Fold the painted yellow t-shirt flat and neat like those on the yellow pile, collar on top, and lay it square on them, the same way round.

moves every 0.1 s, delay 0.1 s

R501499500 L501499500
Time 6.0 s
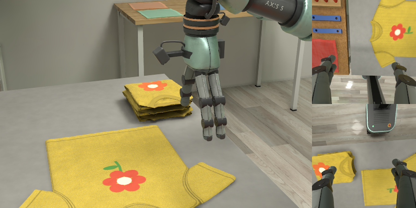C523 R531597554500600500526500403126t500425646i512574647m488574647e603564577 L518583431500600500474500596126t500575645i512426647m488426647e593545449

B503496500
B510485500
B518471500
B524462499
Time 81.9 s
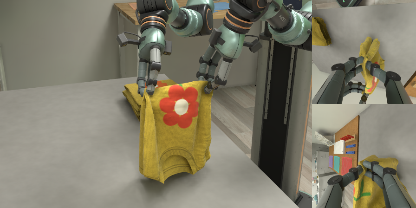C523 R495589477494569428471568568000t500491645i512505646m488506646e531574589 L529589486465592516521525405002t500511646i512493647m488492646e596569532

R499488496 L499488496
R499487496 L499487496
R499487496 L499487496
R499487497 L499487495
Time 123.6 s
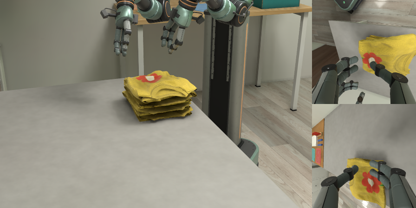C523 R472600607494580440465555576025t500478646i512521647m488521646e503587709 L511600613463592512529523407026t500522645i512479646m488479647e572582666

R499485495 L503485494
R500494500501500501500
hold
hold
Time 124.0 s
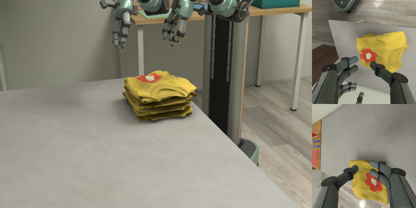C523 R472594604491583445465549580025t500478646i512521647m488521646e501580704 L512594610464593509529521406026t500522645i512479646m488479647e572578663

R501499501
hold
R501500500
hold
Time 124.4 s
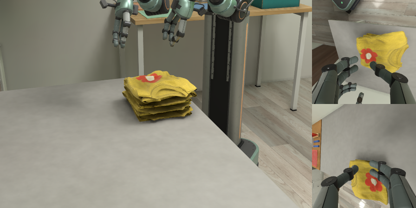C523 R472594604491583445465549580025t500478646i512521647m488521646e502580704 L512594610464593509529520406026t500522645i512479646m488479647e572578663

hold
hold
L505501500502495502500t500509500i500491500m500491500
L509504498505490504500t500512500i500488500m500488500
L511506496506488506500
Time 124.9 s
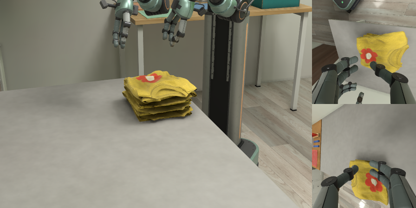C523 R472594604491583445465549580025t500478646i512521647m488521646e502580704 L513594610463592509531522407030t500524645i512477646m488477647e573579663

L511506496506488506500i500495500
L511506497506488506500
L510505497505488506500
L510506497506488506500
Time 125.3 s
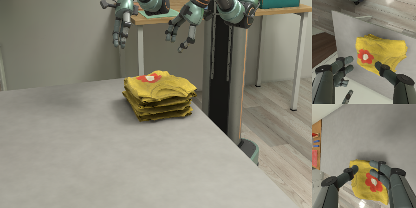C523 R472594603491583445465549580025t500478646i512521647m488521646e502580704 L517597608453588510545533417049t500534645i512467646m488467647e580585662

L510506497506488506500
L511506496506488506500
L511506497506488506500
L510505497505488506500
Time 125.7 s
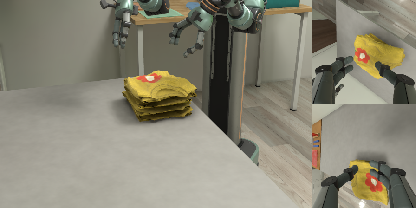C523 R472594604491583445465549580025t500478646i512521647m488521646e502580704 L521600606444582508556545430050t500534645i512467646m488467647e587591663

L510506497505488506500
L510506497506488506500
L510506497506488506500
L510506497505488506500
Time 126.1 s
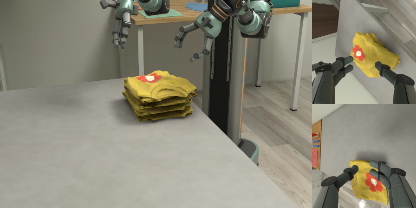C523 R472594604491583445465549580025t500478646i512521647m488521646e502580704 L526603604436576504563556446050t500534645i512467646m488467647e595596664

L509505497505489506500
L509508497505489506500
L508512497505489506500
L508514497505489505500
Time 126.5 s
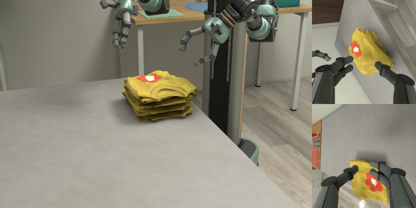C523 R472594604491583445465549580025t500478646i512521647m488521646e502580704 L530606602429570498566565462050t500534645i512467646m488467647e603601667

L508514497505489505500
L508513497505489506500
L508513497506488506500
L508513497505489505500
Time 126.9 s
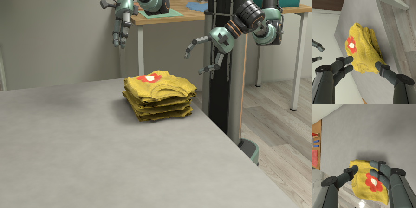C523 R472594604491583445465549580025t500478646i512521647m488521646e502580704 L533613600424565491565573479050t500534645i512467646m488467647e611605671

L508513497505489505500
L508513497505489506500
L508514497505489506500
L508514497505489505500
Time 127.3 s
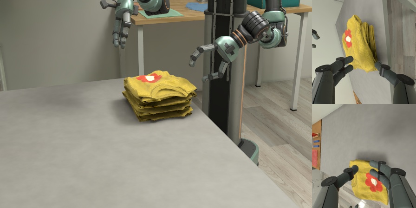C523 R472594604491583445465549580025t500478646i512521647m488521646e502580704 L536619597421559483561579496050t500534645i512467646m488467647e617608675

L508513497505488505500
L508513497505488506500
L507512497505490505500
L504507498503494503500
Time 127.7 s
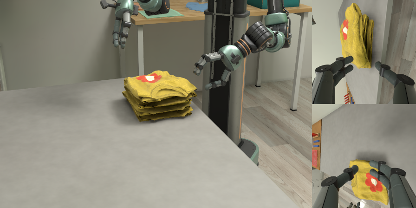C523 R472594604491583445465549580025t500478646i512521647m488521646e502580704 L540625595420554474553584513050t500534645i512467646m488467647e621611680

L501502500
hold
hold
L500498502
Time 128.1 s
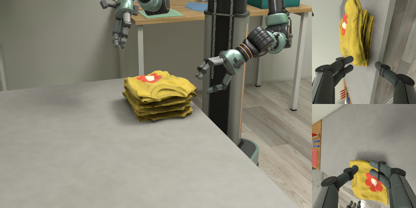C523 R472594604491583445465549580025t500478646i512521647m488521646e502580704 L541627594420553471550585518050t500534645i512467646m488467647e623612681

hold
L499499500t500505500i500494500m500495500
L496501499
L494503499
L494504498
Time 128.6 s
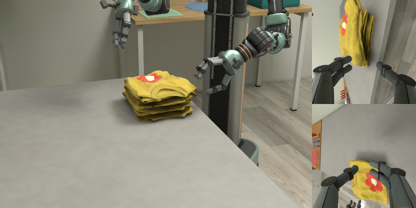C523 R472594604491583445465549580025t500478646i512521647m488521646e502580704 L540628594420553471550585518058t500538645i512463646m488463647e622612681

L494503498
L494503498499499500500m500499500
L494502498
L493500499
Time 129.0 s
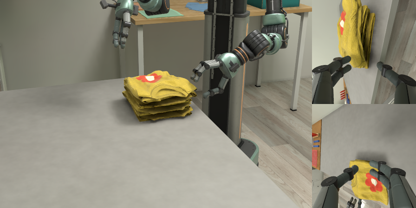C523 R472594604491583445465549580025t500478646i512521647m488521646e502580704 L537630593420553470550585518059t500539645i512462646m488462647e619612681

L492499498
L492500498
L492499498
L492499498
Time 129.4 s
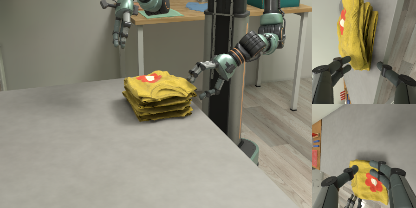C523 R472594604491583445465549580025t500478646i512521647m488521646e502580704 L534630592420553470550585518060t500539645i512462646m488462647e615611680

L493499498
L492499498
L492499498
L492499499
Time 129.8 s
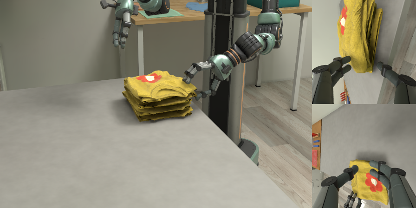C523 R472594604491583445465549580025t500478646i512521647m488521646e502580704 L530631590420553470550585518060t500539645i512462646m488462647e612610679

L494499499
hold
hold
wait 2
Lt500494500i500506500m500506500
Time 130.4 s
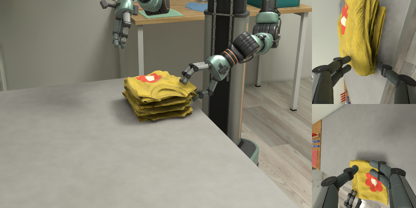C523 R472594604491583445465549580025t500478646i512521647m488521646e502580704 L528631589420553470550585518060t500539645i512462646m488462647e609610678

L500497501t500488500i500512500m500512500
Lt500488500i500512500m500512500
L499496501m500507500
Lt500492498i500506499m500507499
